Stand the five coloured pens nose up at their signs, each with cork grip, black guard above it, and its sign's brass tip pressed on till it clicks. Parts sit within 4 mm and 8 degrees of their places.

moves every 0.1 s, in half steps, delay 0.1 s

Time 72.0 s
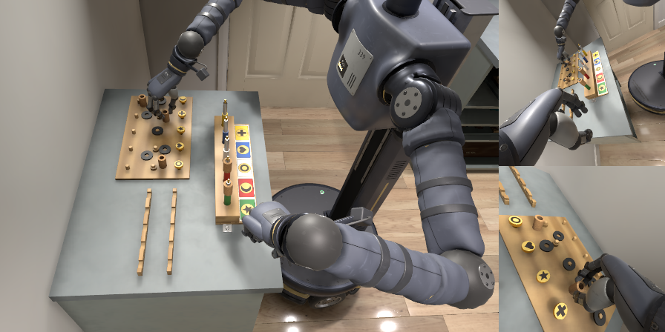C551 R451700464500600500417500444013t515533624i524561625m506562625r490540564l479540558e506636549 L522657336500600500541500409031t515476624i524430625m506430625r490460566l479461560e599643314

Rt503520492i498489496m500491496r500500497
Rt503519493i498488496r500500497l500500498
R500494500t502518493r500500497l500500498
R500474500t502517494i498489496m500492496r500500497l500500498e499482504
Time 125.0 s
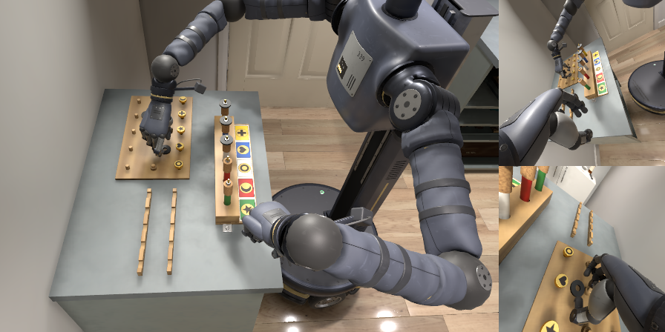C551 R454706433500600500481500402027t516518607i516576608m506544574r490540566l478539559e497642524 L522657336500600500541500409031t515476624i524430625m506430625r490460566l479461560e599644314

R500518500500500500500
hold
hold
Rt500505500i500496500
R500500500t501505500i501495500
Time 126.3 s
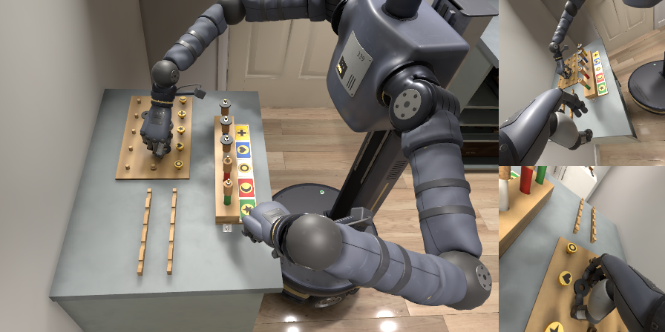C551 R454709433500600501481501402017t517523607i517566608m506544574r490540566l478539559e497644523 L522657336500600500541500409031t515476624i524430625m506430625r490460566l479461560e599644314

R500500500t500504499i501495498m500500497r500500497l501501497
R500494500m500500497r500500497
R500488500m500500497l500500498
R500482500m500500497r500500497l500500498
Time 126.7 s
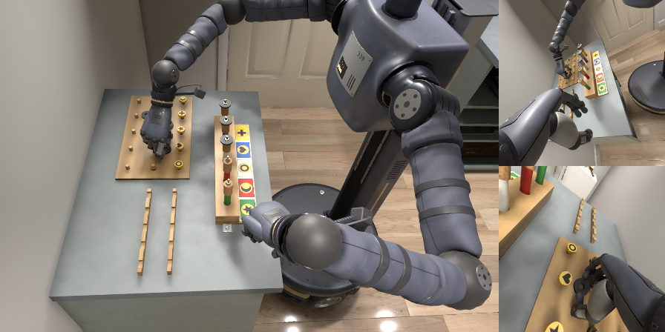C551 R454709433500600501481501402016t517525607i517567608m506544570r490540563l479540556e497644523 L522657336500600500541500409031t515476624i524430625m506430625r490460566l479461560e599644314

R500476500
R503462499m500500497r500501497l500501498
R508450497500502500500
R525436484500508500500
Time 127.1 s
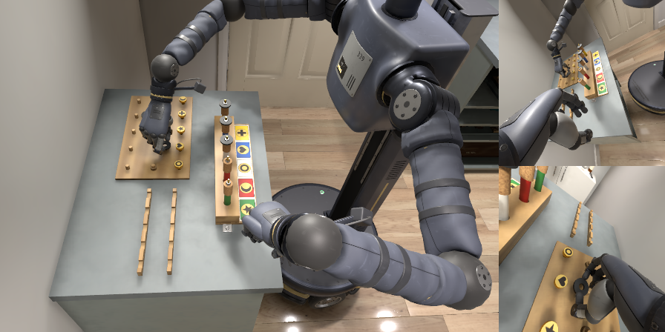C551 R454703433500600501481501402016t517525607i517567608m506544567r490541560l478540554e496641524 L522657336500600500541500409031t515476624i524430625m506430625r490460566l479461560e599644314

R547426469500512500500e492454503
R562430457500516500500m500501499r500501499l500500499e491448496
R570438452500518500500
R573444451501520498500
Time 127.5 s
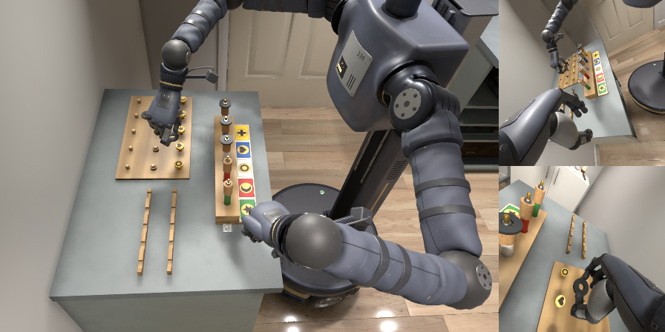C551 R463688427500600500472500404016t517525607i517567608m506544565r490541558l478541553e495632525 L522657336500600500541500409031t515476624i524430625m506430625r490460566l479461560e599644314

R571446450501520498500
R574450447498522499500
R577456444498524499500
R580470443500526500500
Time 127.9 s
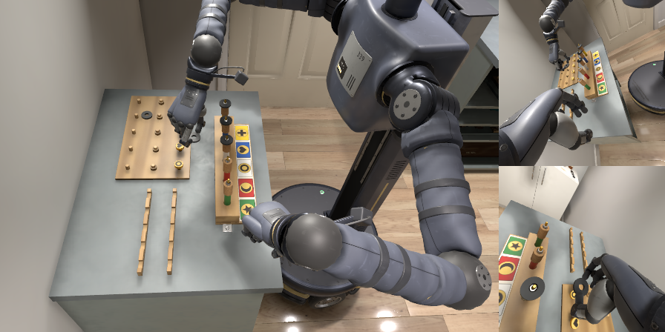C551 R480676416500600500458500409016t517525607i517567608m506545564r490542558l478541552e493625518 L522657336500600500541500409031t515476624i524430625m506430625r490460566l479461560e599644314

R580484443500526500500
R568494453498518499500
R550500466499510497500
R526502482501504498500
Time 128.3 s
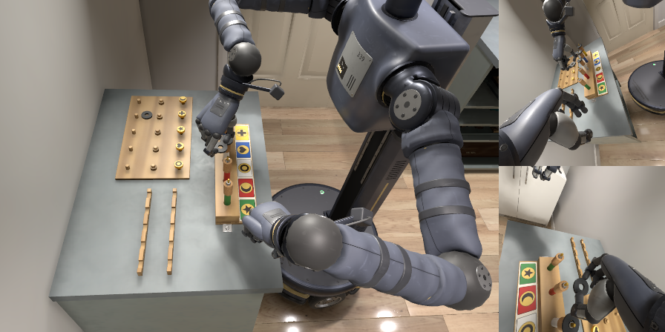C551 R496671404499600500443499418016t517525607i517567608m506545564r490542558l478541552e491622503 L523657335500600500541500409031t515476624i524430625m506430625r490460566l479461560e599644314

hold
hold
hold
hold
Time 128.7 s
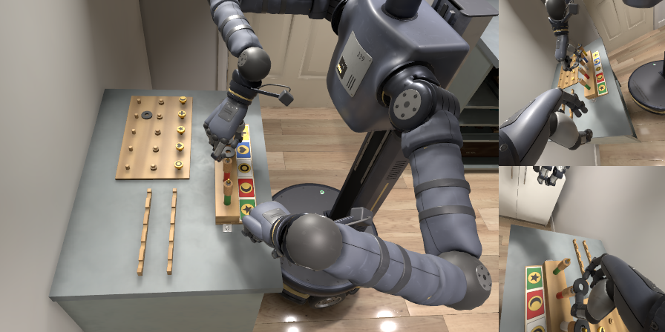C551 R500672401500600500442500419016t517525607i517567608m506545564r490542558l478541552e492622500 L522657336500600500541500409031t515476624i524430625m506430625r490460566l479461560e599644314

R501510503503500497500e499498497
R501520503507500494500e500500494
R499524502504500495500e501504492
R500524500e500510500
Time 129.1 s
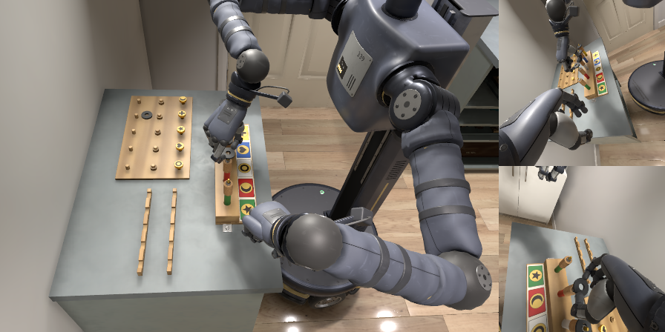C551 R500674402502600503441503419016t517525607i517567608m506545564r490542558l478541552e492622499 L522657336500600500541500409031t515476624i524430625m506430625r490460566l479461560e599644314

R500520500e501514498
R500516500
R499514502
R499510502
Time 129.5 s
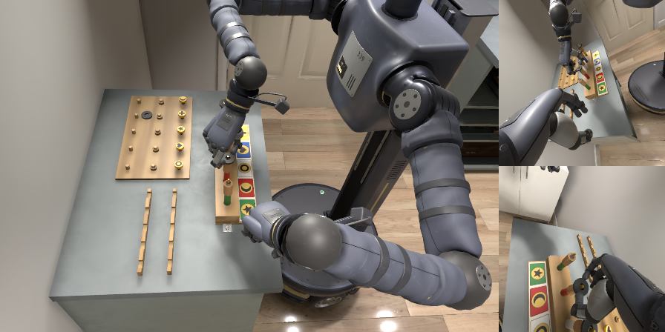C551 R500679402503600503442504419016t517525607i517567608m506545564r490542558l478541552e492625499 L522657335500600500541500409031t515476624i524430625m506430625r490460566l479461560e599644314

R500506500
hold
hold
hold
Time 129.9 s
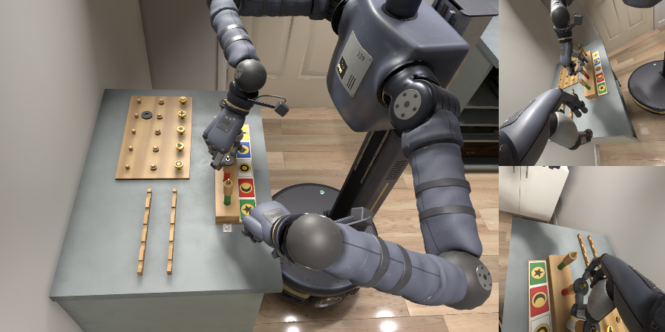C551 R500680402503600503442504419016t517525607i517567608m506545564r490542558l478541552e492625499 L522657336500600500541500409031t515476624i524430625m506430625r490460566l479461560e599644314

Rt499501499i500497499
Rt500500501i500499500
R500500500t500498500i500502500
Rt500497500i500503500
Rt500495500i500505500
Rt499494500i499507500m500499504r500499502l501499502
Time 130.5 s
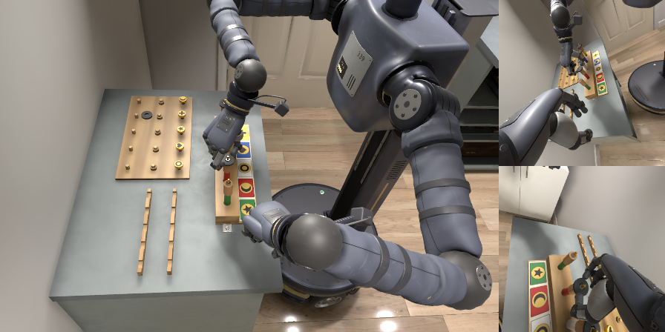C551 R500680402503600503442504419019t517523607i517569608m506545564r490542558l478541552e492625499 L522657336500600500541500409031t515476624i524430625m506430625r490460566l479461560e599644314

Rt499496500m500500506r500497503l500499504
Rm500500506r500499506l500499503
Rm500499505
Rm500499504l501500502
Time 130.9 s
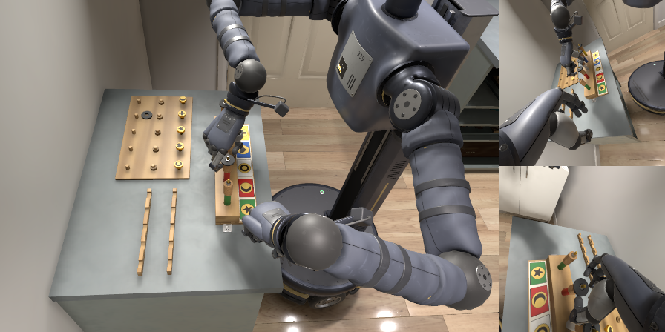C551 R500680402503600503442504419027t516518607i516575608m506544570r490540561l478540555e492625499 L522657336500600500541500409031t515476624i524430625m506430625r490460566l479461560e599644314

R499488502r500500502
R501466503r500500502
R492452510l500500502
R478456524r500500501
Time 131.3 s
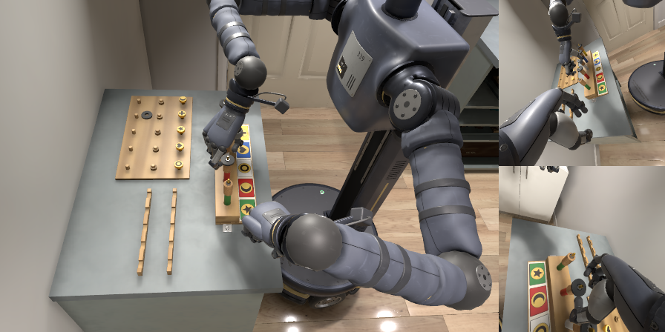C551 R500676402503600503442504419027t516518607i516576608m506543574r490540565l479540557e492624499 L522657335500600500541500409031t515476624i524430625m506430625r490460566l479461560e599644314

R460470542
R442488561l500500501
R431502572e506500578
R430512574499500502500e511504577
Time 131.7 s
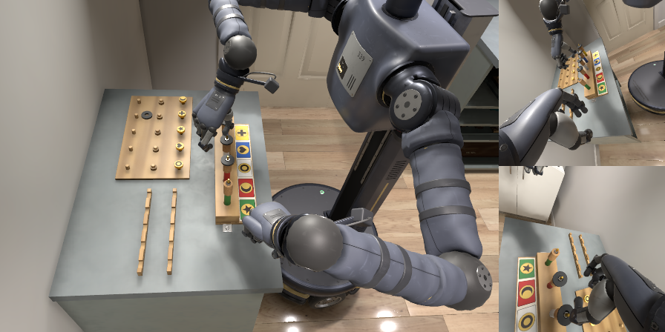C551 R491670411503600503442504419027t516518607i516576608m506543574r490540566l478540559e492621510 L522657335500600500541500409031t515476624i524430625m506430625r490460566l479461560e599644314

R431518572l501499501e513510572
R434526571e515512566
R435532569
R433536568
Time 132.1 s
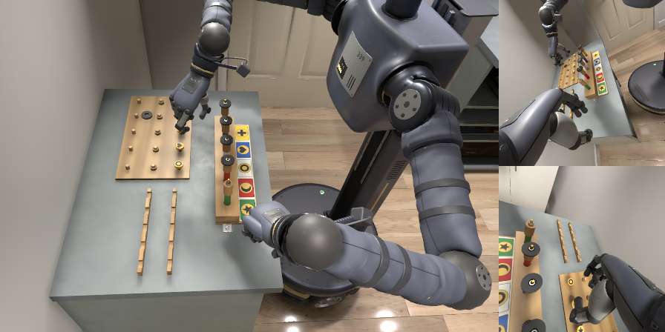C551 R476674427502600503442503419027t516518607i516576608m506543574r490540566l479539560e494622526 L522657336500600500541500409031t515476624i524430625m506430625r490460566l479461560e599644314

R435536569499500502500
R435538569
R435538567499502502500
R435538567
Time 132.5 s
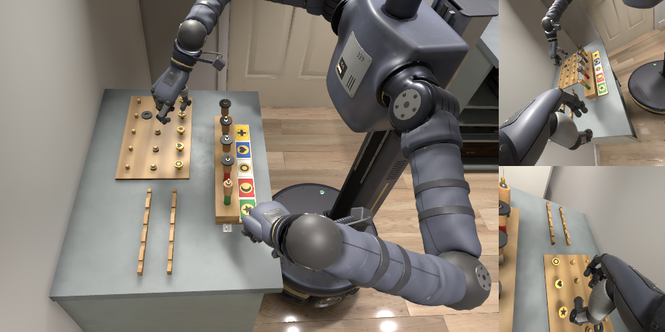C551 R461682442502600502442503419027t516518607i516576608m506543574r490540566l479539560e499627537 L522657336500600500541500409031t515476624i524430625m506430625r490460566l479461560e599644314

R433536566499500502500e514514525
R433536566e512510520
R435542567499500502500
R439546564497500501500
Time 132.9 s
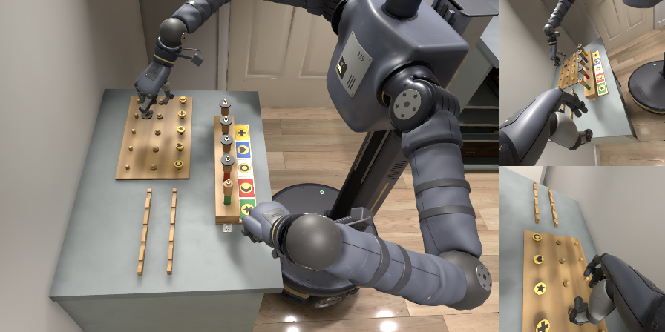C551 R446690457501600502441502419027t516518607i516576608m506543574r490540566l479539560e502631543 L522657336500600500541500409031t515476624i524430625m506430625r490460566l479461560e599644314

R452548552
R471550530499500502500
R487538512
R497516503
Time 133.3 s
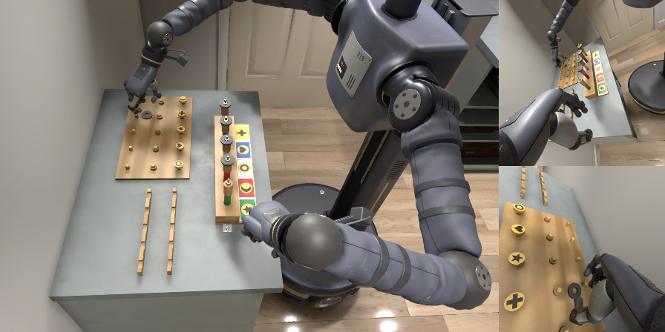C551 R436701468501600500441501419027t516518607i516576608m506543574r490540566l479539560e503637543 L522657336500600499541500409031t515476624i524430625m506430625r490460566l479461560e599644314

hold
hold
hold
R498516499
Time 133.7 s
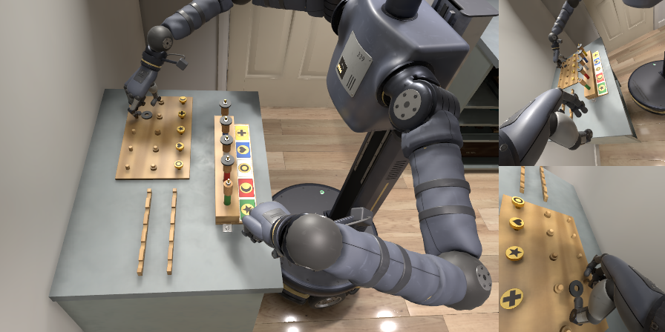C551 R435703468500600500441500419027t516518607i516576608m506543574r490540566l479539560e503638543 L522657336500600500541500409031t515476624i524430625m506430625r490460566l479461560e599644314

R498532499
R500528500
R500516500
R500508500
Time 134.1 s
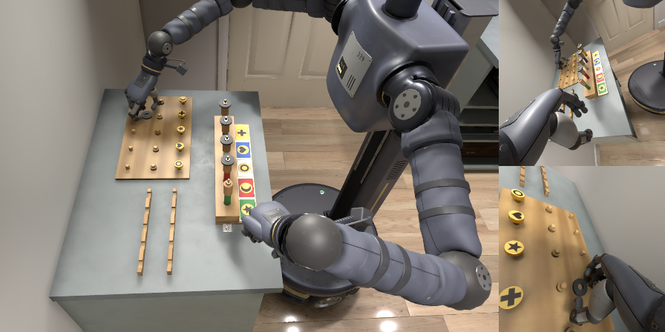C551 R435708468500600500441501419027t516518607i516576608m506543574r490540566l479539560e503640542 L522657335500600500541500409031t515476624i524430625m506430625r490460566l479461560e599644314

hold
hold
Rt501505500i501495500
hold
Ri500495500
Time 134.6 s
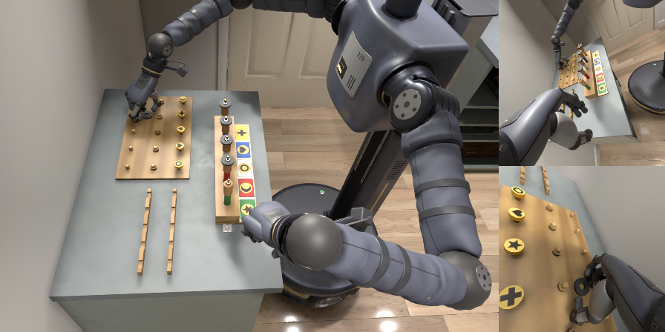C551 R435709468500600500441500419025t516519607i516574608m506543574r490540566l479539560e503641542 L522657336500600500541500409031t515476624i524430625m506430625r490460566l479461560e599644314

Ri500495500
Rt500501500i501495500
Rt499498500i500495500
Rt499496500i501495500
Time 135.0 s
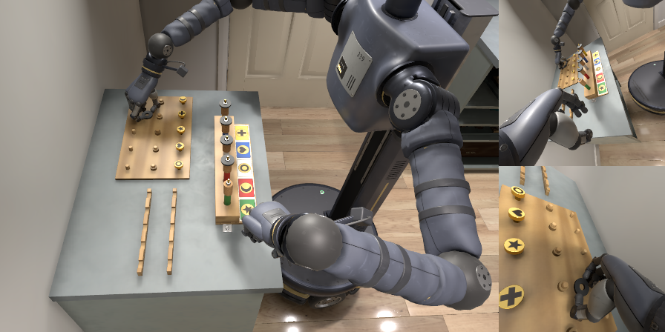C551 R435709468500600500441500419018t517523607i517567608m506543574r490540566l479539560e503641542 L522657336500600500541500409031t515476624i524430625m506430625r490460566l479461560e599644314

Rt500501499i500499499
Rt500505499i500498499m500500498r500500498l500501498
Rt500507499i500498499m500500497r500500497l500500497
R500496500i500496499m500500497
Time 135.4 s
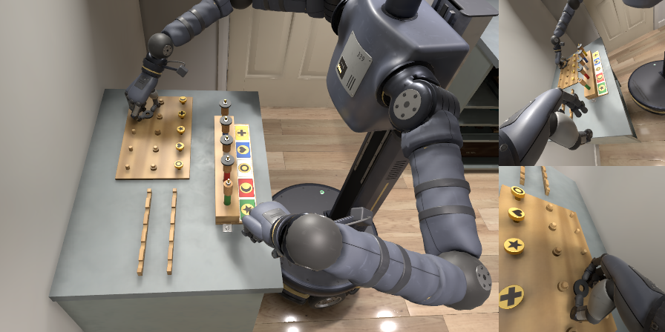C551 R435709468500600500441500419017t517523606i518565607m506543573r490540565l479539560e503641542 L522657336500600500541500409031t515476624i524430625m506430625r490460566l479461560e599644314

R500490500t500503499i501495498m500500497r500500497l501500497
R500484500i501495498m500500497r500500497e500488504
R500480500m500500497l501501498e499484504
R503472499m500500497r500500497l500500498
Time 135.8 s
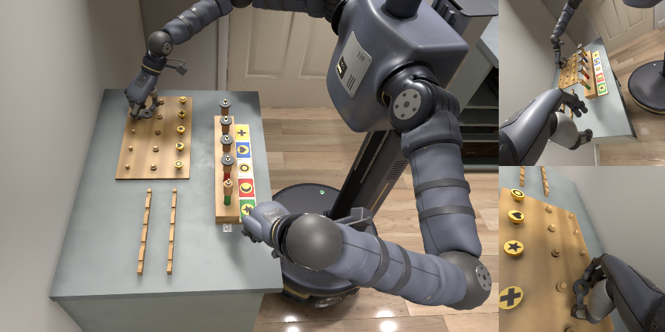C551 R435707468500600500441500419016t517524607i517566608m506544569r490540562l479539556e503640542 L522657336500600500541500409031t515476624i524430625m506430625r490460566l479461560e599644314

R505458498
R515444482m500500497r500501498l500501498
R534440457
R548448437
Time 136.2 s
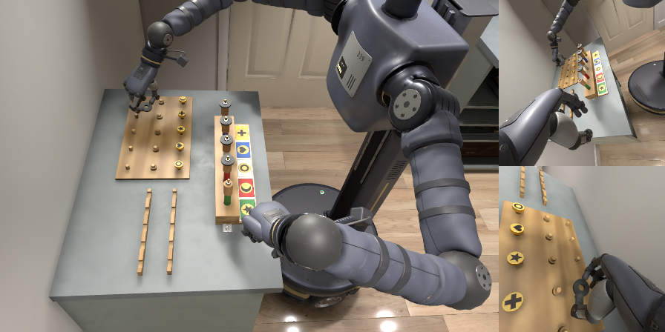C551 R437698466500600500441500419016t517524607i517566608m506544566r490540559l479540553e503635544 L522657336500600500541500409031t515476624i524430625m506430625r490460566l479461560e599644314

R557460426m500501499r499501499l500501499e489474485
R561468421
R563470421
R563472421
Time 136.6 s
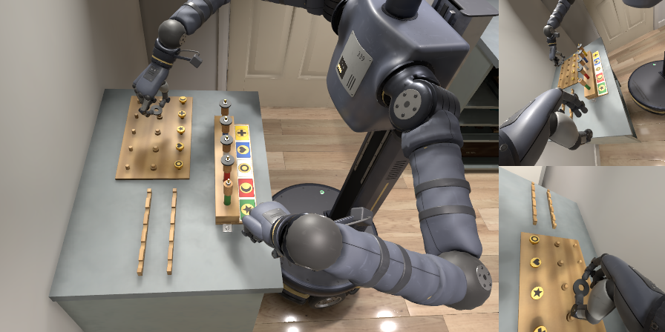C551 R449688451500600500441500419016t517524607i517566608m506544564r490542558l479541552e500630540 L522657335500600500541500409031t515476624i524430625m506430625r490460566l479461560e599644314

R563470421
R564470420e480486452
R564470420e479482443
R563470421e481482439
